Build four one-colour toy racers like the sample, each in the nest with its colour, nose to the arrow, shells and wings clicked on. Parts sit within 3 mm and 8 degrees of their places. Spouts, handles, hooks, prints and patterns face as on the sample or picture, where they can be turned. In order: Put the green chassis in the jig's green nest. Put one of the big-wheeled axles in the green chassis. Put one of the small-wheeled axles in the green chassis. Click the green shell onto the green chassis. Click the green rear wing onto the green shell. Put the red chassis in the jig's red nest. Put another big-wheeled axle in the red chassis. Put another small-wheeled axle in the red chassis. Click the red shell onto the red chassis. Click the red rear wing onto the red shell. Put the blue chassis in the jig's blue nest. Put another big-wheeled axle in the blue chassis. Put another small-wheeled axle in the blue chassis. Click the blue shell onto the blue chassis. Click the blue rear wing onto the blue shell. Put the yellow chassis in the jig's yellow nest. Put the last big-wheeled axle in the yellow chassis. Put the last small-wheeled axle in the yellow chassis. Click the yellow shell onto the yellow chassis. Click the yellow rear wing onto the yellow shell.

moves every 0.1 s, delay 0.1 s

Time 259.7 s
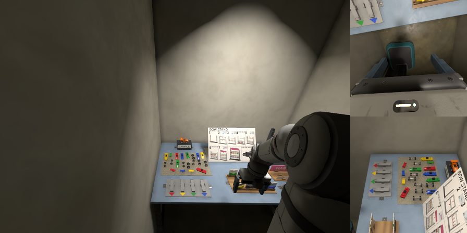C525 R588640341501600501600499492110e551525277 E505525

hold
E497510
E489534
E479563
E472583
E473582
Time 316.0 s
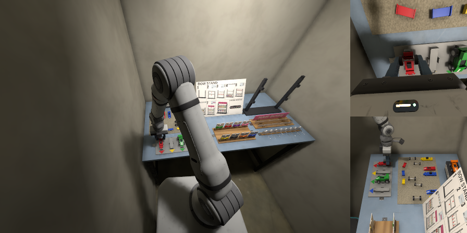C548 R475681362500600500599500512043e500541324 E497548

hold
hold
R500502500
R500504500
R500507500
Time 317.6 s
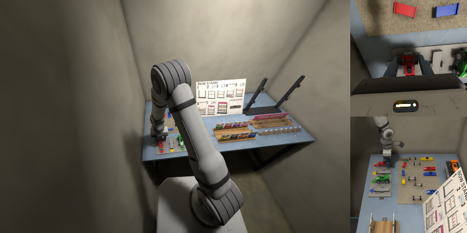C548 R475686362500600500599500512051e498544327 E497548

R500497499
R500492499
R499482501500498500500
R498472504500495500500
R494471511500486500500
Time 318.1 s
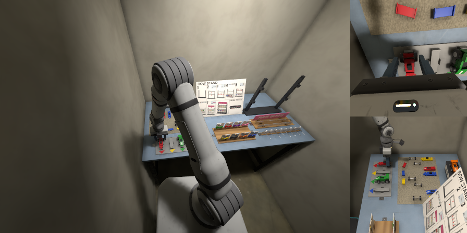C548 R475681363500600500599500514051e499542325 E497548

R489479521500475500500
R484490530500464500500
R481497534499457500500
R480500536500454501500
R480501537500453501500
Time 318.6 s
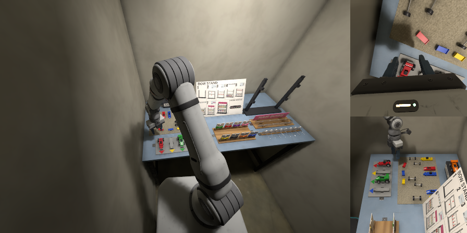C548 R468674375500600500577500564051e500542325 E497548

R480503537500453501500
R480507537500453500500
R480513535500455501500
R482518532500458501500
R486517525500467501500
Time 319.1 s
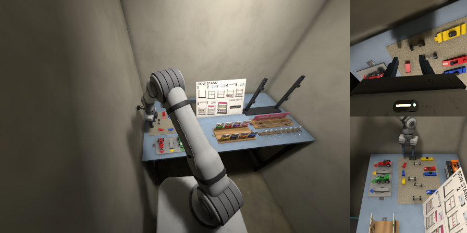C548 R458677394500600499507501600051e495554335 E497548

R491512516501479500500
R495506508501490500500
hold
R500500500
hold
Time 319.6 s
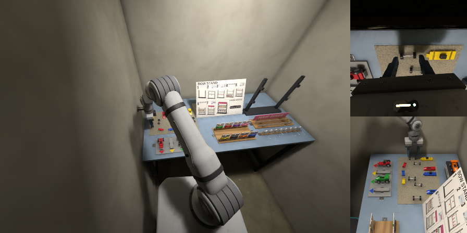C548 R455682400500600500480500598051e492563340 E497548

hold
R500509500
R501517500
R501518499
R500512500500500500482
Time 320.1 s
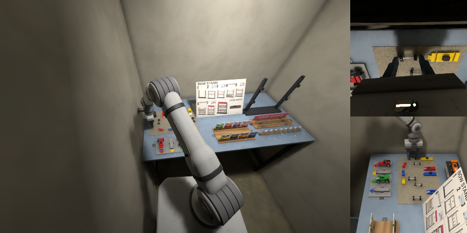C548 R455686400500600500481500598051e491565341 E497548

R500506499
R500503500
hold
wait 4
R500499499
R501496497500502500500
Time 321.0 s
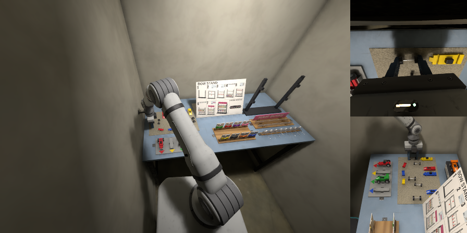C548 R455689400500600500481500598043e491567342 E497548

R504488490500510500500
R509480480500519500500
R515475467500531500500
R519474458500540500500
R521476453500545499500
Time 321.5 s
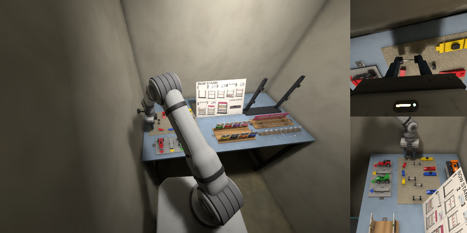C548 R458682392500600500506500600043e493557336 E497548

R522479451500546499500
R522486451499547499500
R522493451499547499500
R521502452499546499500
R520508454500544499500
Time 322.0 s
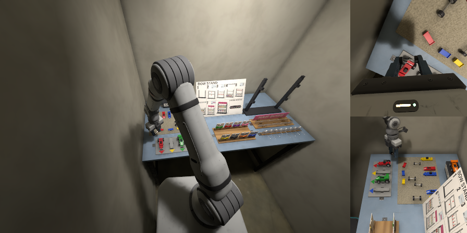C548 R469673368500600500576500565043e500540322 E497548

R517515462500537500500
R513518472500528500500
R507516485500516500500
R503510494500507500500
R501506499
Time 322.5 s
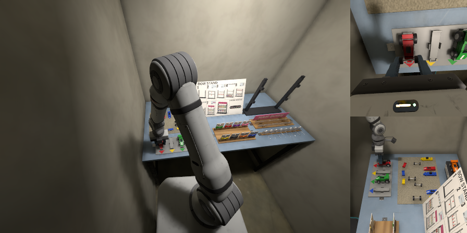C548 R477680351500600500599500514043e500537318 E497548

R500504500
hold
hold
hold
R500501500
R500503500
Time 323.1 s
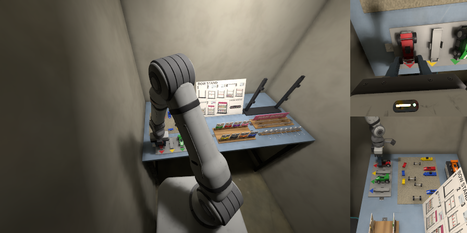C548 R477682350500600500599500512043e499538320 E497548

R500506500
R500508500
R500507500
R500505500
hold
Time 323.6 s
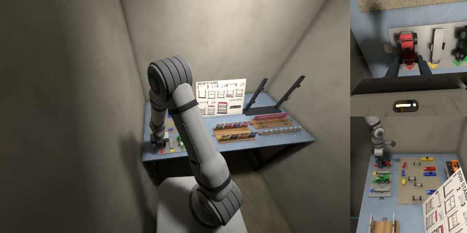C548 R477685350500600500599500512043e498540321 E497548

hold
hold
R500500500500500500510
R500500500500500500508
hold
hold
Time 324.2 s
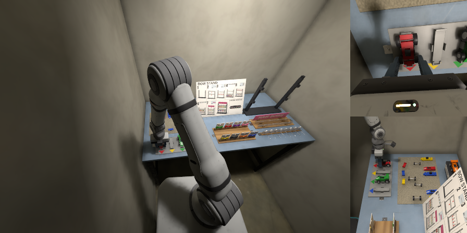C548 R477686350500600500599500512049e497541322 E497548

hold
hold
R500497500
R500493499
R500487502
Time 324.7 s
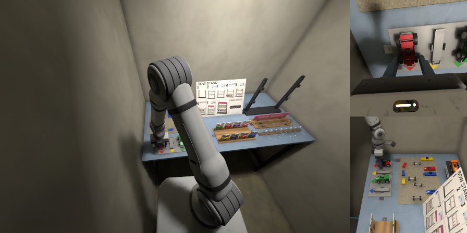C548 R477685350500600500599500512051e498541322 E497548

R500481507
R500482519500500500481
R500490535
R499497550
R499500560
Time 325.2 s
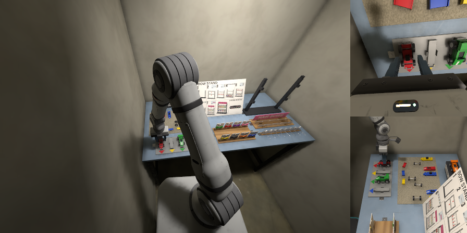C548 R477678361500600500599500512040e501538321 E497548

R500500563
R500501563
R499501564
R499500563500500500500
R499500564
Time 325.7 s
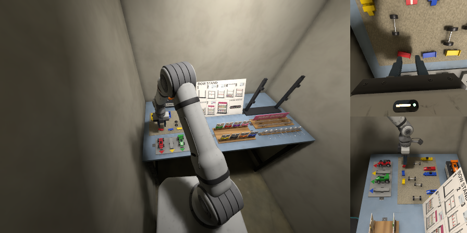C548 R476678392500600500599500512032e503549335 E497548

R499501563
R499504561
R500508557
R500509545
R500507528
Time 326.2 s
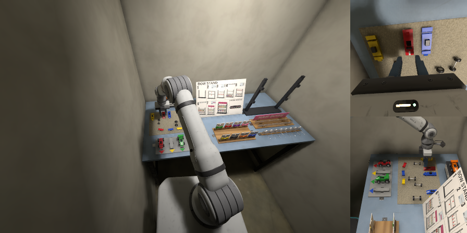C548 R476680423500600499599500512032e504568350 E497548

R499503513
hold
hold
hold
hold
R500509499
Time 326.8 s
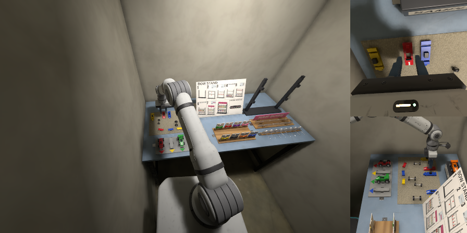C548 R476682428500600500599500512032e504575353 E497548

R500518499
R500520499
R499513500500500500481
R500506500
R500503500
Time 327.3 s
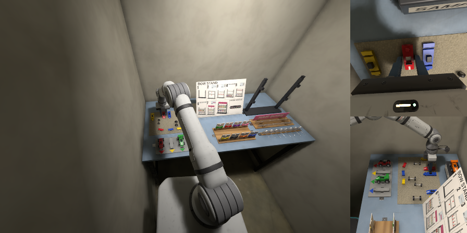C548 R476688428500600500599500512032e504579355 E497548

hold
hold
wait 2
R500499499
R500496496
R500490486
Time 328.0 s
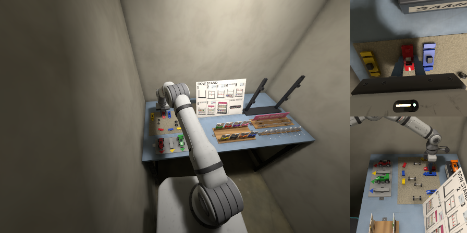C548 R476689428500600500599500512024e504580355 E497548

R500483473
R500477457
R500475444
R501476437
R500478436
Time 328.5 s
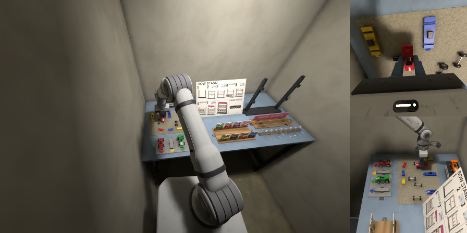C548 R476681412500600500599500512024e504562346 E497548

R500484436
R500490436
R501497435
R501501436
R500508440
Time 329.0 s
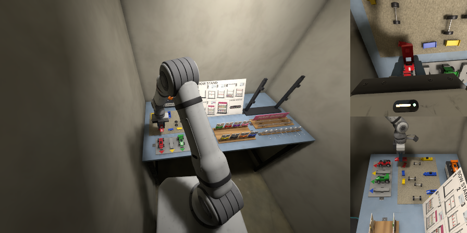C548 R476674379500600500599500512024e504543328 E497548

R500513448
R500512464
R500508480
R500505492500500500500
R500504498
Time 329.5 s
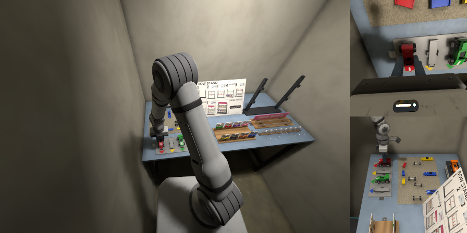C548 R476679357500600500599500512024e501538320 E497548

hold
R500501501
hold
hold
R500502500
R500504499
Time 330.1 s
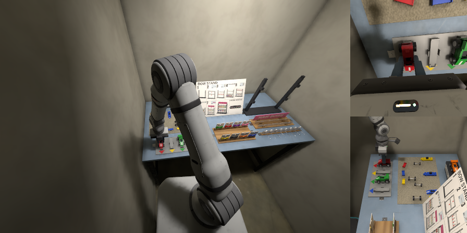C548 R476680356500600500599500512024e500539321 E497548

R500507499
R500508499
R500508500
R500507500
R500509500
